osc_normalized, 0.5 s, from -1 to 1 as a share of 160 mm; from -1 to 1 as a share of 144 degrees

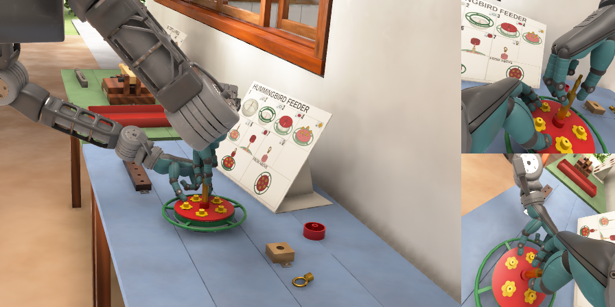R 427 -67 115, -5 -28 -96, 23 93 -28, 20, tips 15 29 125, 24 64 126, 6 65 125, -10 40 66. L 431 -18 56, 3 -78 -63, -99 5 -10, 53, tips 16 -13 124, 24 -80 125, 6 -81 125, -10 -40 66. Base. Camera -281 -1199 640, 54 78 -32, 83 -55 6

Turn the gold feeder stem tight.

[-0.014, 0.002, -0.003, -0.003, 0.002, 0.419, 0.58, 0.000, 0.000, 0.000, 0.000, 0.000, 0.000, 0.000, 0.000, 0.000, 0.000, 0.000, 0.000, 0.000, 0.000, 0.000, 0.000, 0.000, 0.000, -0.11, 0.000, -0.007, 0.000, 0.000, 0.000, 0.000, 0.000, 0.000, 0.000, 0.000, 0.000, 0.000, 0.000, 0.000, 0.000]
